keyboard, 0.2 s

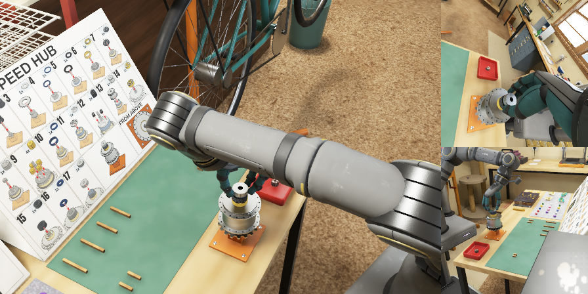R 36 588 537, 0 100 0, 93 0 38, 22, tips 12 21 104, 21 57 106, 4 56 105. Camera 722, 0 68 74, 100 -1 0

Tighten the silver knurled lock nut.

> r1 w1 q16 z7 thumb 0 -3 0 index 0 3 0 middle 0 3 0
